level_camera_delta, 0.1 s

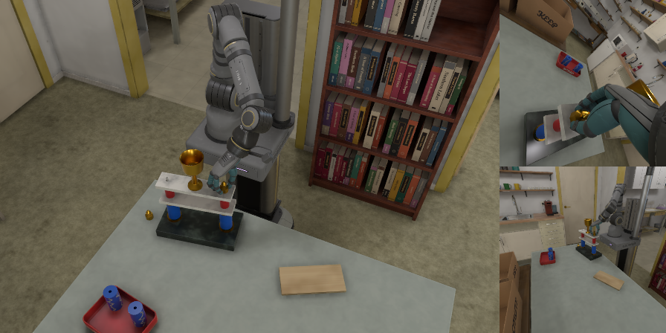R -68 945 813, 1 100 0, -88 1 -48, 16, tips 12 25 104, 19 53 106, 3 53 105. Base. Camera 1954, 0 73 69, 100 0 0

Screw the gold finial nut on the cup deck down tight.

R499500500500542501485t505525490i498482493m500493497
